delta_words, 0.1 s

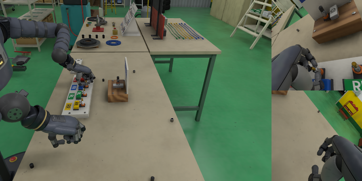R -196 497 473, 6 100 2, 87 -6 48, 15, tips 17 26 106, 17 68 108, 7 44 74, -10 40 66, -21 39 59. L -255 582 990, 5 100 3, -85 6 -52, 6, tips 18 -31 107, 18 -62 108, 6 -43 74, -10 -40 66, -21 -39 59. Base. Camera 621, 2 52 85, 100 -3 0

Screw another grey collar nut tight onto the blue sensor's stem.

R right 0 close 1t500499501i500500500m500500500r500500500l500500500 L down 1 away 1 cw 6 close 4t500499500i501505500m500500499r500500500l500500500 B500500500
